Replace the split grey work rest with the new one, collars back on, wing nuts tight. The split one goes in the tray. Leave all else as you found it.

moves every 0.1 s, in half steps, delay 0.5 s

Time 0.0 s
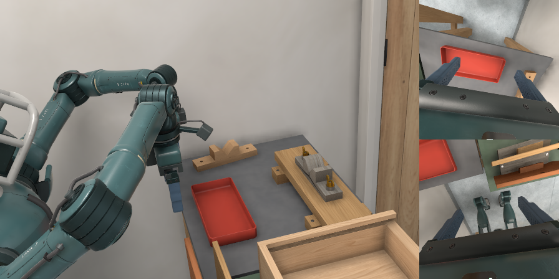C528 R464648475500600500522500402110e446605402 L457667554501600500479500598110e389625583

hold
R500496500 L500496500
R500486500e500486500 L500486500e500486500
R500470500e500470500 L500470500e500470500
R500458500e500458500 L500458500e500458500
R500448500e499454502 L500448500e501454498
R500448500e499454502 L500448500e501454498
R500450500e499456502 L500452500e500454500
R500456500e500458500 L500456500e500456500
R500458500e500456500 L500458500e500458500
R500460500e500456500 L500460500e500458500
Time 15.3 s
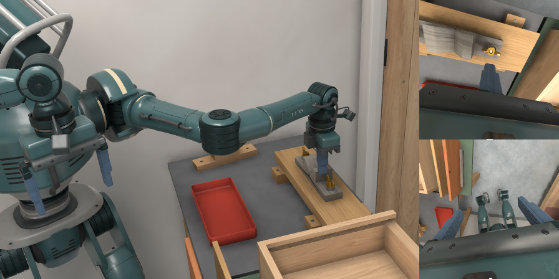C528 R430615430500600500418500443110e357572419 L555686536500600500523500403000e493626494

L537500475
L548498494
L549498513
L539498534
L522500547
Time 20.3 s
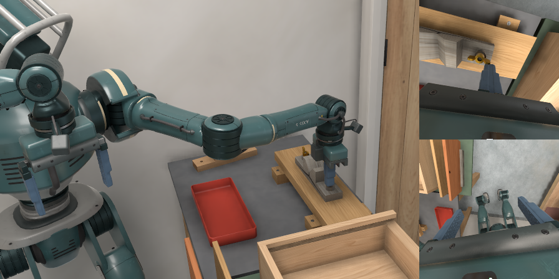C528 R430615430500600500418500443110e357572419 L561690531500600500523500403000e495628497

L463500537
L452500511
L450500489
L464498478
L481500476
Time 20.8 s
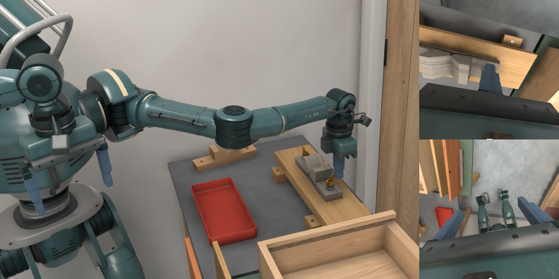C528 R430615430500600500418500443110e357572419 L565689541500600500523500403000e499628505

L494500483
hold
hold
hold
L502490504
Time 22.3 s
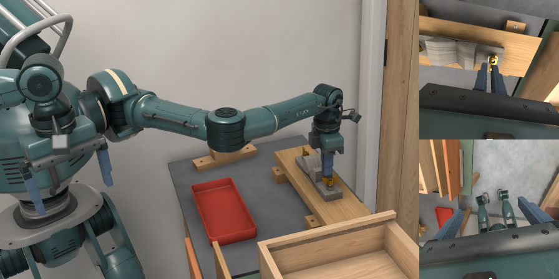C528 R430615430500600500418500443110e357572419 L559685538500600500514500401018e496625498

L500520500
L500516500
L500510500
hold
hold
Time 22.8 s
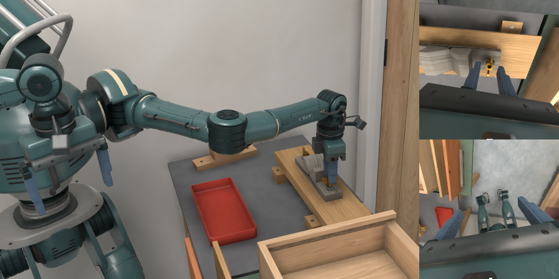C528 R430615430500600500418500443110e357572419 L560690537500600500507500400033e496628499

L500500500500500500467
hold
hold
hold
hold
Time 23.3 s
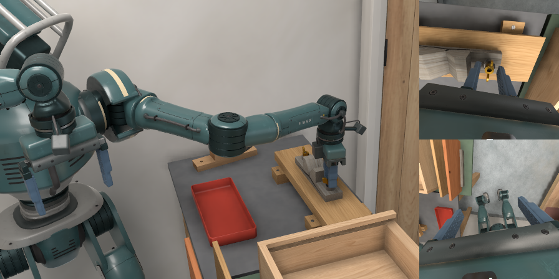C528 R430615430500600500418500443110e357572419 L560692537500600500507500400033e496629499

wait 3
L501500502500478500500
L501500502500450500500
L501500502502420499500
L501500502502398499500
L501500502500388500500
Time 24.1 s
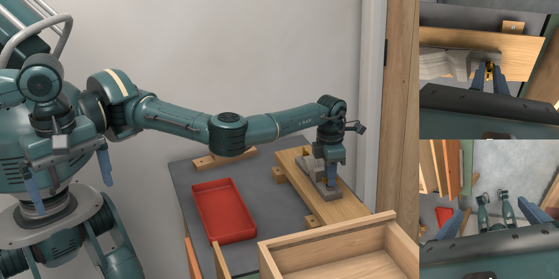C528 R430615430500600500418500443110e357572419 L560692537500600500507500400017e496629499

L501500502500386500500
L501500502502386499500
L501500502502384499500
L501500502502384499500
L501498502500388500500
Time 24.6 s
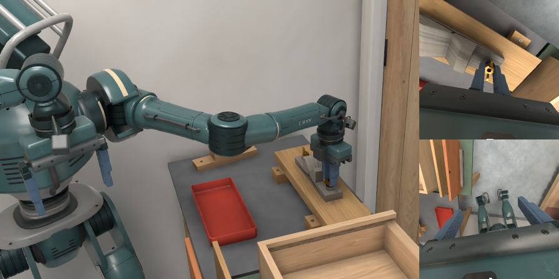C528 R430615430500600500418500443110e357572419 L560692537500600500564500423017e496628499

L501496502500408500500
L501492502502434499500
L500492500502464499500
hold
hold
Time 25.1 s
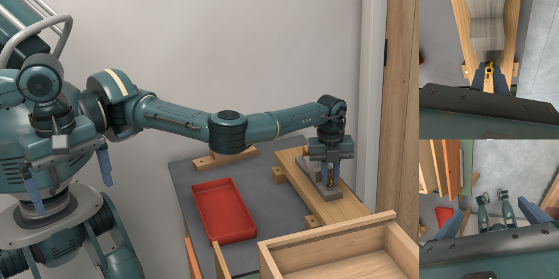C528 R430615430500600500418500443110e357572419 L560692537500600500599500515017e496627499

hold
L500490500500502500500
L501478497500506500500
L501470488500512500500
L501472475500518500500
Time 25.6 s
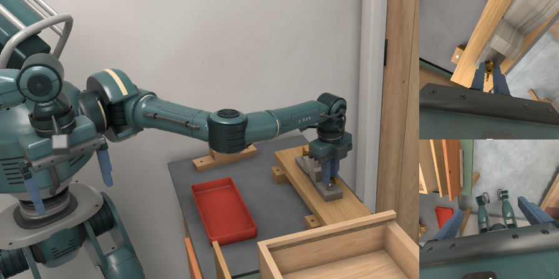C528 R430615430500600500418500443110e357572419 L560691537500600500584500554017e496627499

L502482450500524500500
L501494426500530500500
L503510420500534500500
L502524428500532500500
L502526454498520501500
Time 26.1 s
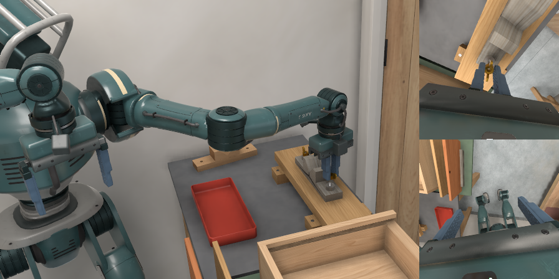C528 R430615430500600500418500443110e357572419 L561686535500600500588500547018e495624498

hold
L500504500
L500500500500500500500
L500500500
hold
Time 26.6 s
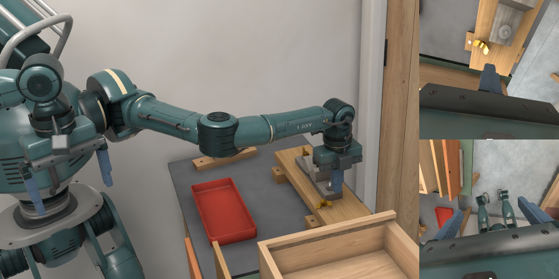C528 R430615430500600500418500443110e357572419 L561689517500600500597500523000e491625492

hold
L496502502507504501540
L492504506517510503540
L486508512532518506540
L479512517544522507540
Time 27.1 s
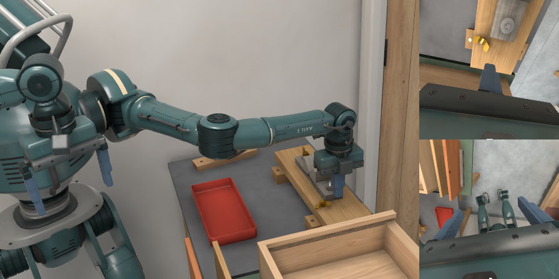C528 R430615430500600500418500443110e357572419 L561689517500600500597500522000e491625492

L478514518552528505534
L477512521555530502500
L479512520554528500500
L482514518548526498500
L489522514537520497500
